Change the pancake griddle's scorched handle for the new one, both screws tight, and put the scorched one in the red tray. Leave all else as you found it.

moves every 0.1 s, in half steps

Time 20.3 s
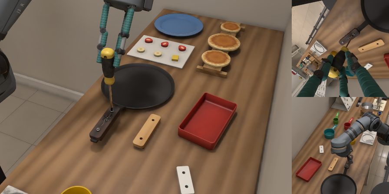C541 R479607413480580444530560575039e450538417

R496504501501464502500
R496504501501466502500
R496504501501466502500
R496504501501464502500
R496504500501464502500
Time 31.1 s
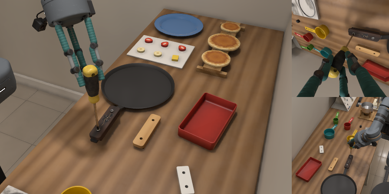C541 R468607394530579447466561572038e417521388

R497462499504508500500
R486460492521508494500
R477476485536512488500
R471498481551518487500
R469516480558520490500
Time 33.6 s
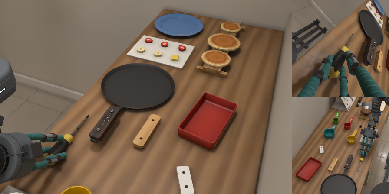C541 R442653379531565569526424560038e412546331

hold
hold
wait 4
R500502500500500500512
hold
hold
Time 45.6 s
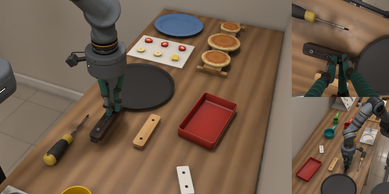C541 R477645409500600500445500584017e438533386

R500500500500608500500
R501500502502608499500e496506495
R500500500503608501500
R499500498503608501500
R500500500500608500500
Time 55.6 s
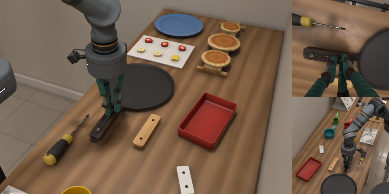C541 R476645409500600499458501591016e434539382

R500500500502606499500
R499500498502608499500e490516495
R499500498501608502500
R500500500502608499500
R501502502502608499500
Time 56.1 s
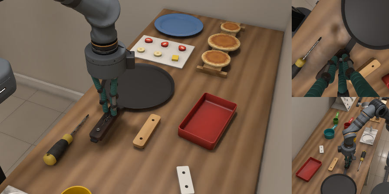C541 R476645409500600500554500584016e433541382

R501500502500606500500
R500498500500606500500
R500500500502608499500
R500500500502608499500
R500500500501606502500e497512499
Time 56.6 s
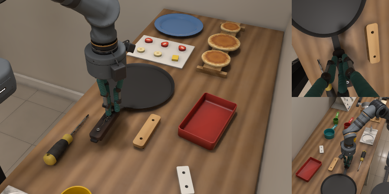C541 R476645409500600500600500499016e432542381

R500502500501606502500
R500502500500608500500
R500500500500608500500
R500500500502606499500
R500500500502596499500
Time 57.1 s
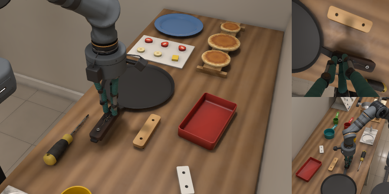C541 R477645409500600500560500420016e431545381

R500500500500558500500
hold
R500500500500502500500
hold
R499500498500500500491
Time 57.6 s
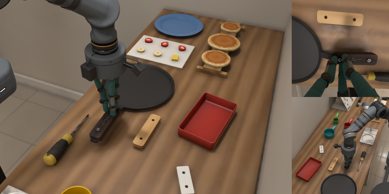C541 R476645409500600500538500407016e431545381

R500500500
hold
hold
hold
hold
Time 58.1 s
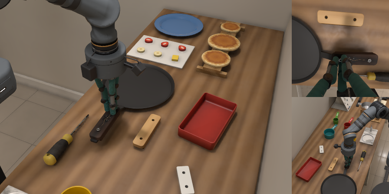C541 R477645409500600500538500407010e431545381

R499500498500490500496
R499500498500450500500e499500498
R499500498498412501500
R499500498498396501500
R499500498497394499500
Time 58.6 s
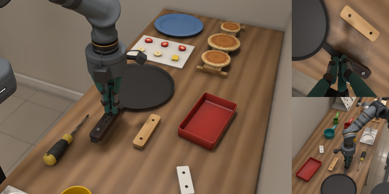C541 R477645409500600500586500449009e432544381

R499500498499394498500
R499500498500392500500
R499500498498392501500
R499500498497394499500e501496502
R499500498497394499500
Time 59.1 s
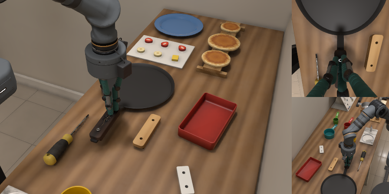C541 R477645409500600500589500546009e432542381

R499500498500392500500
R499500498500392500500
R499500498497394499500
R499500498497394499500
R499500498498394501500
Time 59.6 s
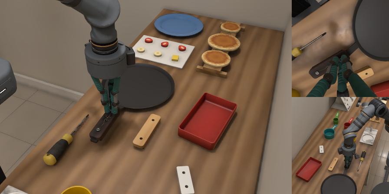C541 R477645409500600500509500600009e433540382

R499500498498394501500
R499500498498392501500e499502503
R499500498497392499500
R499500498499394498500
R499500498500394500500
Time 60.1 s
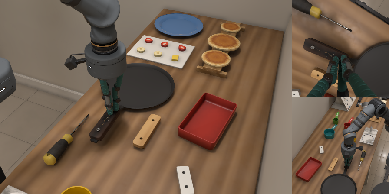C541 R477645409501600500427500568009e434539382

R499500498498392501500
R499500498497392499500
R499500498497394499500
R499500498497394499500
R499500498498394501500
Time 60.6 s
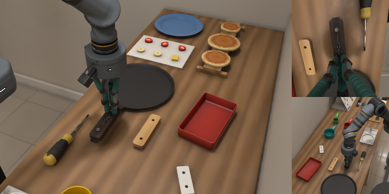C541 R477645409500600500406500465009e435538383

R499500498498392501500
R499500498497392499500e498502501
R499500498499394498500
R499500498499394498500
R499500498497394499504
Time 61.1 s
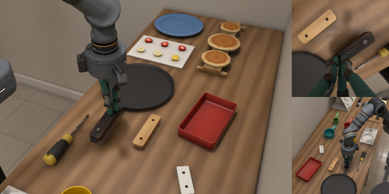C541 R477645409500600500479500402009e435537383

R499500498497402499500
R499500498498442501500
R499500498500482500500
R499500498500498500500
hold
hold
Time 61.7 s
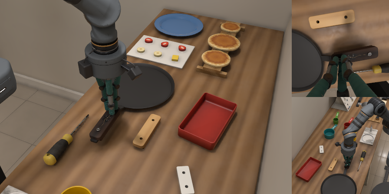C541 R477645409500600500516500401009e435536383

hold
R499500498500502500510
R499500498500502500507
hold
hold
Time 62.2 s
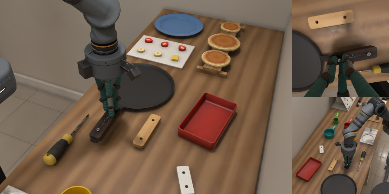C541 R476645408500600500515500401017e435536383

R501500502500510500500
R500500500500548500500
R500500500500586500500
R500500500500604500500
R500500500501606502500
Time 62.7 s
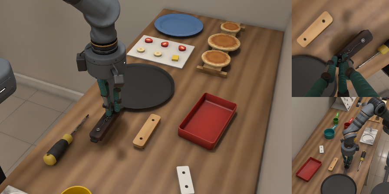C541 R476645409500600500453500412017e435537383

R500500500501606502500e496508495
R500500500500606500500
R498500501502606499500
R500500500502606499500
R500500500501606502500
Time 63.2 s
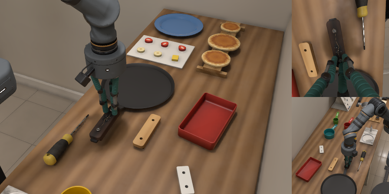C541 R476645409501600500402501482017e434538382

R500500500501606502500
R500500500502608499500
R500500500502606499500
R500500500501606502500
R500500500501606502500
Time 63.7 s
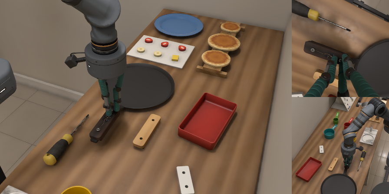C541 R476645409500600500440500580017e435538382

R501500502500606500500
R500500500502606499500
R500500500502606499500
R500500500500606500500
R500500500500606500500
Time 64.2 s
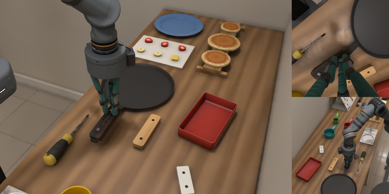C541 R476645409500600500525500597017e434539382

R500500500500606500500
R500500500502606499500
R500500500502606499500
R500500500501606502500e484526493
R500500500501606502500
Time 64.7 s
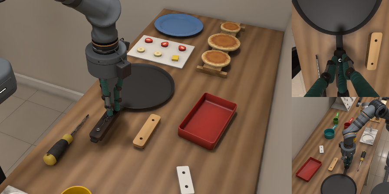C541 R477645409500600500595500531017e433542382

R497500499502606499500
R500500500502606499500
R502500499500606500500
R500500500501606502500
R500500500500606500500
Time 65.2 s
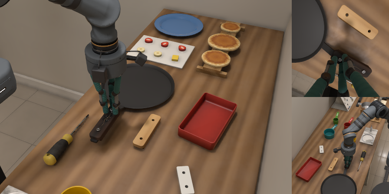C541 R476645409500600500571500429017e431544381

R500500500500596500500
R500500500500558500500
hold
R500500500500502500500
hold
R500500500500500500490
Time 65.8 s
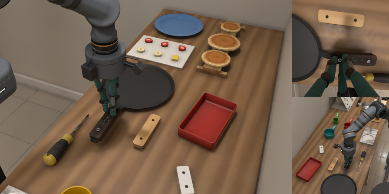C541 R476645409500600500541500409017e431545381

hold
hold
hold
hold
hold
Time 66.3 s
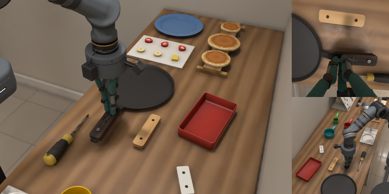C541 R477645409500600500541500409009e431545381

R499498498500490500497
R499498498500452500497e497500497
R499498498500412500500
R499498498500396500500
R499498498499394498500
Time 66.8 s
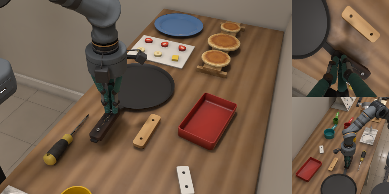C541 R477645409500600500588500452009e432544381

R499498498499396498500
R499498498497396499500
R499498498498394501500
R499498498498394501500
R499500498500396500500
